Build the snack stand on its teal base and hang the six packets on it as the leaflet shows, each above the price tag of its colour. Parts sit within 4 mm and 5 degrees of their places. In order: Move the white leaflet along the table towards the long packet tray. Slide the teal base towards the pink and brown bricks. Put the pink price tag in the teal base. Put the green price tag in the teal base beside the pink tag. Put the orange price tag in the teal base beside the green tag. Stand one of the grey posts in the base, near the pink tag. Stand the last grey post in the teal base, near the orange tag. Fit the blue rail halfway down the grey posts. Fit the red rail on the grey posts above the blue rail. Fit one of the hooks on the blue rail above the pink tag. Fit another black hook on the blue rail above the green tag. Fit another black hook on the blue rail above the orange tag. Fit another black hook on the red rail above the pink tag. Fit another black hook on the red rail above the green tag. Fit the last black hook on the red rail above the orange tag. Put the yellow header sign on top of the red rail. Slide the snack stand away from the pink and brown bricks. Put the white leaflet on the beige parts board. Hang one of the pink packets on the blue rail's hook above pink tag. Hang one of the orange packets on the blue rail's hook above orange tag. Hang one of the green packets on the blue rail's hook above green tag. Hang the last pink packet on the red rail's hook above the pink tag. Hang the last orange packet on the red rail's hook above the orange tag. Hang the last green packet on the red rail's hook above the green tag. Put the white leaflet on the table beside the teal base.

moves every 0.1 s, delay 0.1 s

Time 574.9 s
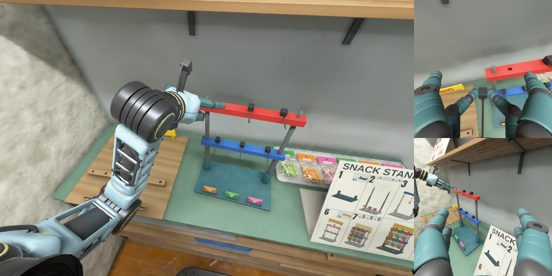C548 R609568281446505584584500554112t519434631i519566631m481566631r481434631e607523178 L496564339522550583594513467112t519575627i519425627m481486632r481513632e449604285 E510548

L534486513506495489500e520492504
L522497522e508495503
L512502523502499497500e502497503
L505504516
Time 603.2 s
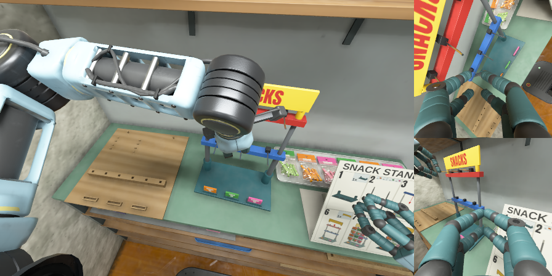C548 R591597284459511590591503541000t519496631i519508631m481507631r481495631e614535179 L518576314517585550528544415014t519504631i519474631m481476631r481504631e436529307 E510548

R467543510492510498500e506546502 L484542497502479486500i500505500m500506500e491519503
R469534510492509499500e510536512 L487536499502482488500i500505500m500506500e495517503
R470529512493510500500m500496498e530518545 L488533501502483489500i500505500m500506500
R471529517491513499500e543511584 L488535504502483488500i500505500m500506500
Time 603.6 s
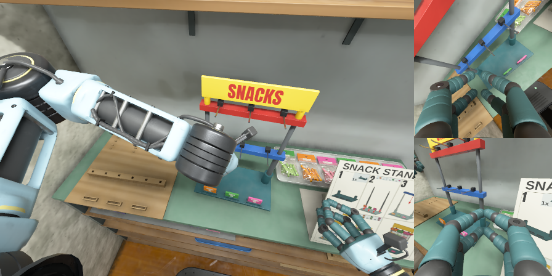C548 R580612288471518594596505528000t519496631i519508631m481507631r481495631e618552181 L512591313518580557557539428008t519504631i519480631m481483631r481504631e432537308 E510548

R472533520488517498500t500502498 L489537506502482488500i500505500m500506500e496533503
R472536524485521496500r500504498e522529626 L488541509502480486500i500505500m500506500e492549500
R467536528484524496500e496546628 L487546511503477484500i500505500m500506500e489568495
R461535532483527496500i500496498e472561613 L486551513504475482500i500505500m500506500e483589483
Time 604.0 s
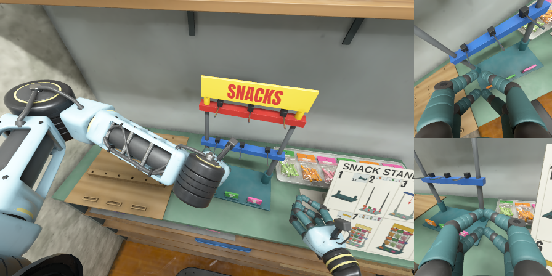C548 R570624296491531595600506508000t519495631i519508631m481508631r481495631e630558217 L508605316516576563578530445002t519504631i519485631m481489632r481504631e429549309 E510548

R459534534483528497500e454566590 L485554515504473481500i500505500m500506499e480601466
R465532533485526498500e451560559 L485555516504473481500i500505500m500505499e481600449
R479529530490518499500e462546528 L485555517505474483500i500505500e485590437
R494526527495511500500e477530507 L486553517505478486500i500505500e491571437
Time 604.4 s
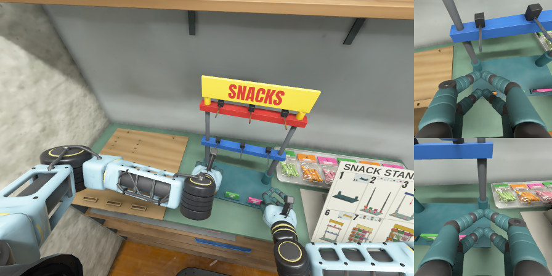C548 R558637308521548585597500476000t519495630i519508631m481508631r481495631e618579250 L505624322511571570596510475000t519504631i519490631m481492632r481506632e424582298 E510548

R504523523m500496498 L490547518504485491500t500498499i500503499m500504498r500497499e496546452
R507518518t500502499 L495539519t500496498i500505497m500507497r500494497e501526470
R506510511 L499531519502497498500e504516481
Rr500503498 L500523516m500507497r500493497e504511487
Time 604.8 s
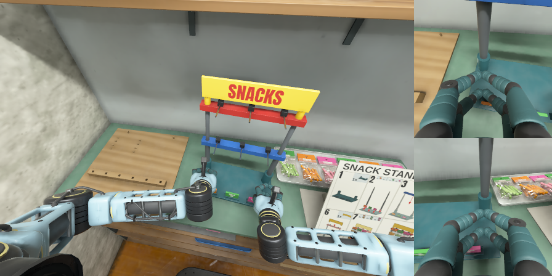C548 R558646316526550582595499470000t519495630i519508631m481508630r481495631e611588254 L501641329505567574600501492000t519504631i519491631m481493632r481506631e422602281 E510548

L500512509i500505498e503507492
Rm500497498 L500504503
L500500501500501500500r500494498
R500499500500500500500
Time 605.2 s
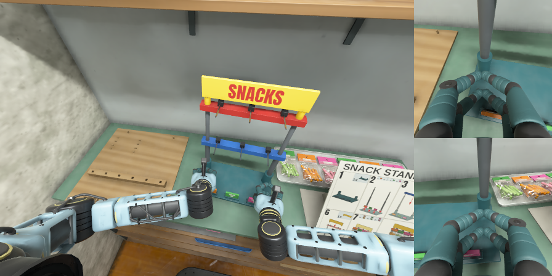C548 R558646317526550582595500470000t519495630i519508631m481508630r481495630e612588253 L502645332505567574600500493000t519504631i519491631m481493632r481505631e424605277 E510548

Rm500497499 Lm500506497r500495498
hold
Ri500497498 L499499499t500497499r500495497
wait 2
Ri500497499 Lt500498499i500505498
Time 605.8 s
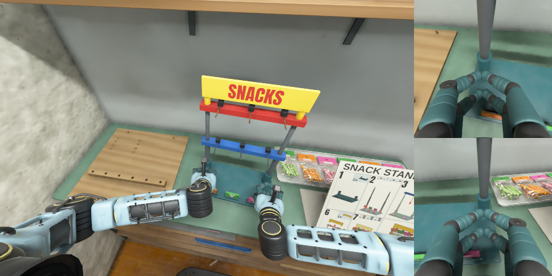C548 R559646317526550582595500470000t519495630i519508630m481508630r481495630e612588253 L502645333506567574600500492000t519504631i519491631m481493631r481506631e423605277 E510548

Lm500505498r500495498
R500500499 L501499500i500504498
Lr500496498
R500500500m500496499
hold
L500500499
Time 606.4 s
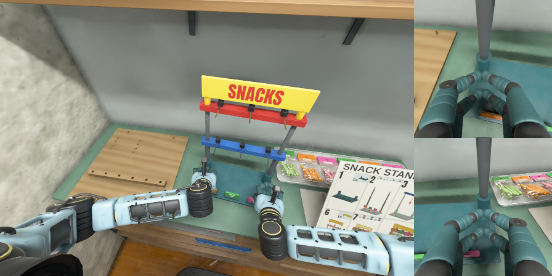C548 R559646317526550582595500470000t519495630i519508630m481508630r481495630e612588253 L502645333506567574600500492000t519504631i519491631m481493631r481506631e424605277 E510548

hold
Lm500504498
R501501501 L500502501
R502503505 L501505504r500496498e503503497
R503505509 L502507508e505505495
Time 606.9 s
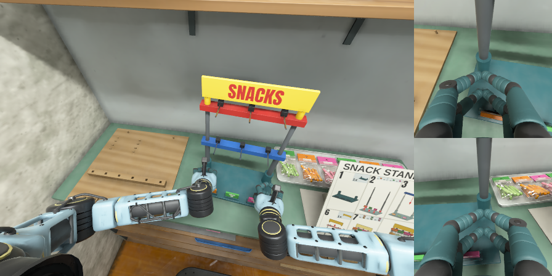C548 R559646318526550582595500470000t519495630i519508630m481508630r481495630e612588253 L502645333506567574600500492000t519504631i519491631m481493631r481506631e424605277 E510548

R504507511 L502509509e506506494
R504507511 L502510509e506506494
R504507510 L501510508m500504498e506506494
R503505508 L501507507e506505494
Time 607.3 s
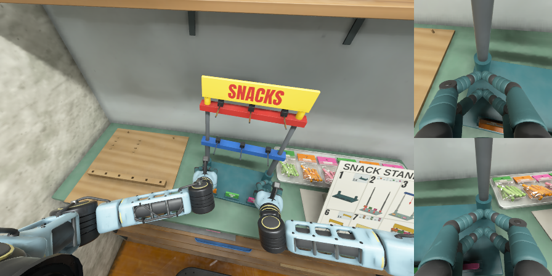C548 R560649322526550582595500470000t519495630i519508630m481508630r481494630e611588254 L503649336505567574600500493000t519504631i519491631m481493631r481506631e426607276 E510548

R502503506i500496499 L501505505e505505494
R501501505 L501503504r500497498e505504495
R501501505 L501501504e505505495
R501500507 L501499507t500499499e506504496
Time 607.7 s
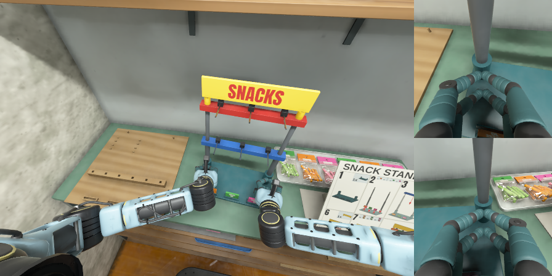C548 R561650324526550582595500470000t519495630i519508631m481508630r481494630e610588255 L503651339505567574600500492000t519504631i519491631m481493631r481506631e428609273 E510548

R502500512500499500500t500509496i500485493m500486493r500515493 L501499510501499500500t500496498i500508497m500508496r500493497e507504497
R503500517t500519489i500471481m500472481r500528481 L502500514r500492497e509503498
R504500521t500525483i500462471m500464471r500536471 L503500518500499500500t501495498e510503499
R505500523500499500500m500464472 L503501520500499500500m500508497r500491497e511503500
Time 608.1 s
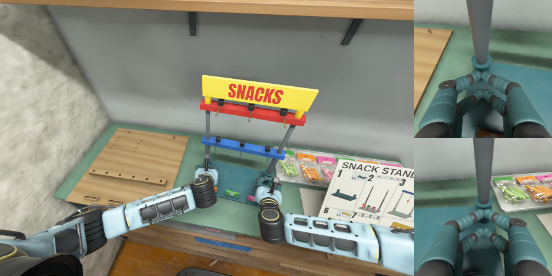C548 R562650328526550583596500471000t518497629i519508630m481507630r481496630e610588258 L504651342505567574600500493000t518503630i519490631m481494630r481506630e431611274 E510548

R505501523 L503501520500499500500e510502500
R504501519r500535472 L502502516m500509497e507501500
R502501514499499499500t501523485i500463472m500464473 L501502513m500509497r500492497
Li500510496m500510496r500491496
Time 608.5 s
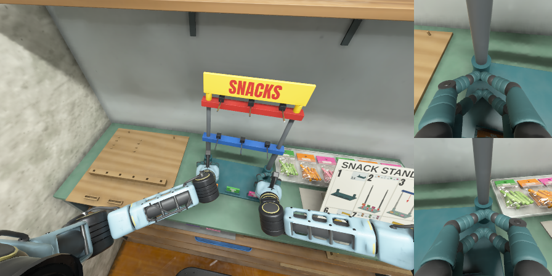C548 R563650333525550583596500471000t518498628i519507630m481506630r481496630e610587260 L505651346504567574600500495000t518502629i519489631m481493631r481505631e434612273 E510548

R501502508499499500500
Rt500523485
Rm500464472
hold
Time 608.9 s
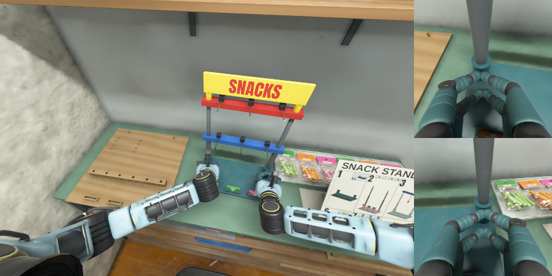C548 R563650333525550583596500472000t519498628i519507630m481506630r481496630e610587259 L505651346504566575600500495000t518502629i519490631m481494631r481505631e434612273 E510548

hold
R502502514e499503499 L501502513e507502500
R504502522499499500500e498505498 L502502520499499500500e513504498
R505502530499498500500e496507497 L503502527e519504498
R506501534e495508497 L504502531500498500500e521502500
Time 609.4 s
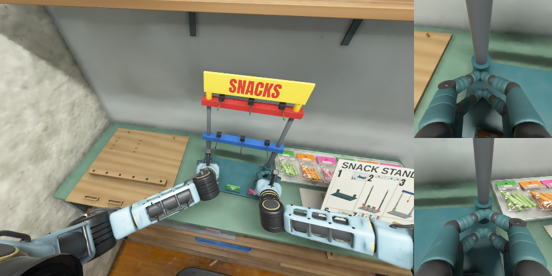C548 R563650335525550583596500472000t518498629i519507630m481506630r481496630e609588259 L505651348503567575600500495000t518502629i519489631m481494631r481505631e436612273 E510548

R506501537500497500500e494509498 L504502533500498500500
R506502537e493510498 L504502532
R506501537499497500500e491510499 L504501532500499500500
R506501536e490511499 L504501531500499500500
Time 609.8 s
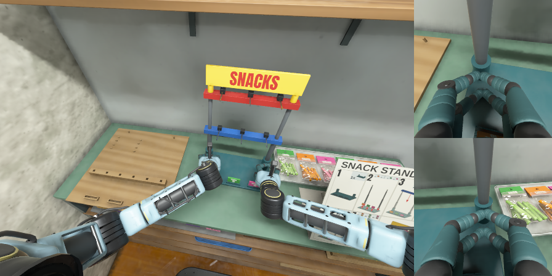C548 R564650345523549584597500474000t518498628i519507630m481506630r481496630e607591258 L506651356501567575600500498000t518501629i519489631m481494631r481505631e442613274 E510548

R506501536499498500500e488511500 L504501532500498500500
R506502533500498500500e487512500 L504501530
R506501531500498500500e488510501 L504501528500499500500
R505502527500498500500e489508502 L503501525
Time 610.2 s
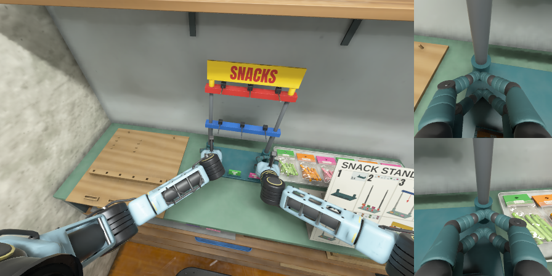C548 R566650354521550584597500476000t518498628i519508630m481506630r481496630e603596257 L507651364499566575600501500000t518501629i519489631m481494631r481505631e447611278 E510548

R504501521e493505502 L502501519
hold
hold
hold
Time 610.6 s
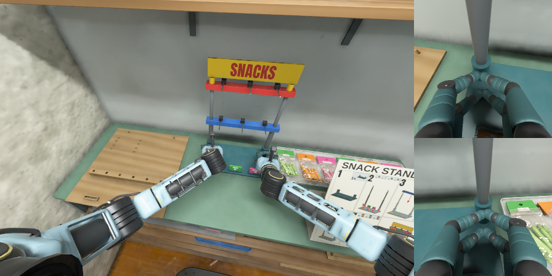C548 R567650359519549585597500478000t518498628i519508630m481506630r481496630e601598257 L508651368499566575600501501000t518501629i519489631m481494631r481505631e450609280 E510548

hold
hold
hold
hold
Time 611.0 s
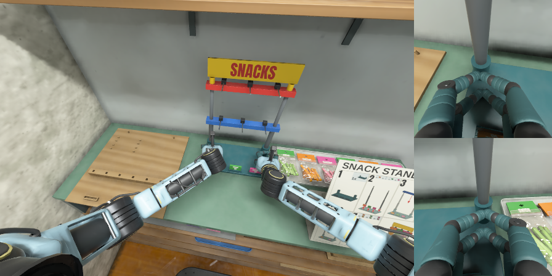C548 R567650359519549585598500478000t518498628i519508630m481506630r481496630e601598256 L508651368499566575600501501000t518501629i519489631m481494631r481505631e450609280 E510548

hold
hold
R499496498 L500495499i500510497r500491497
R497491489 L500488491t501508502i500501499m500499499r500502499
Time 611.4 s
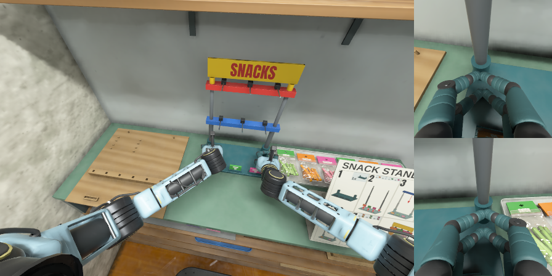C548 R567650359519549585598500478000t518498628i519508630m481506630r481496630e601598256 L508651368499566575600501501000t518501629i519489631m481494631r481505631e450609280 E510548

R495486479 L500481481t501526504i500482502m500479502r500522502
R493482470 L499477469t500536502i500469500m500465500r500535500
R491475459 L497472455i500469500m500466500r500534500
R490472450 L495470445500500500500t500521498e482509479
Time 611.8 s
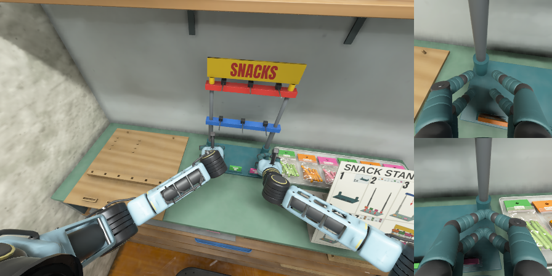C548 R565645350519550584598500478000t518498629i519508630m481506630r481496630e604597250 L508644359500567575600500500041t519529633i519472632m481473633r481527633e446611274 E510548

R494471442502500501500 L492467440498504502500m500490498e478507481
R499474437504499501500 L491463442495509504500t500505499m500496499e476503486
R507479433507499502500 L489461455492517508500e476498497
R513483432509498503500t500518489i500469479m500471479r500529479 L488461469490524510500e478492510
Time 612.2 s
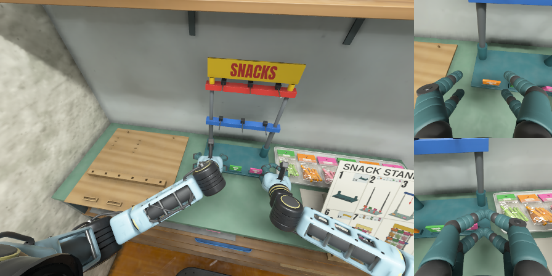C548 R564635329518548586598502479000t518498629i519508630m481506630r481496630e613594240 L506632339504569572600502492069t519543631i519458631m481457631r481542631e438614268 E510548

R518486432511498504500t500512494i500477487m500479487r500521487 L487463482488528512500
R519488432512498504500t500506497i500486493m500488493r500512493 L487464489487530512500
R520488432512498504500t500499501i500497499m500498499r500502499 L488464492487530512500
R520489432512498504500t500498500i500498499m500499499r500501499 L488464492487530512500
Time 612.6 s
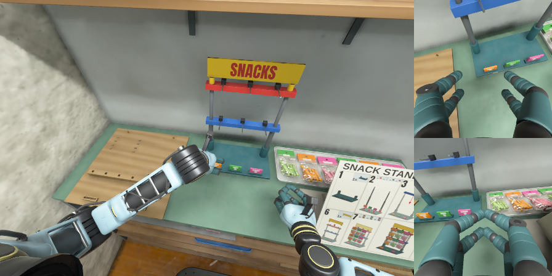C548 R570630305513537592598509482000t518497629i519508630m481507630r481496630e624582223 L502619332516580558590512458070t519543631i519457631m481457631r481543631e431610273 E510548

R519489433512498504500m500499499r500501499 L488464492488530512500e498478532
R517489437511498504500 L488465492488530512500e493469537
R514490449509498503500 L489465492487530512500e488458542
R510492462507498502500 L488465493487530512500e486450542
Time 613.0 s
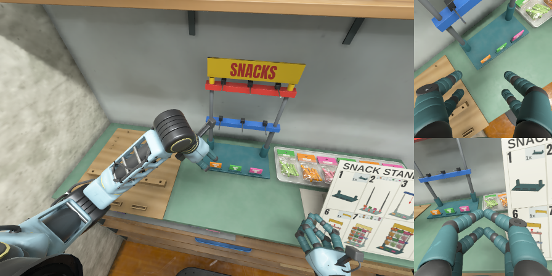C548 R577626282509525596598516487000t518495630i519508630m481508630r481494630e629566213 L498607329521590539566516427070t519543631i519457631m481457631r481543631e428603284 E510548

R505496478 L487465493487530512500e486446539
L487465493487530512500e489445534
Rt500498501i500500501m500501501r500498501 L488464492487530512500e493444529
L488464492487530512500e497445524
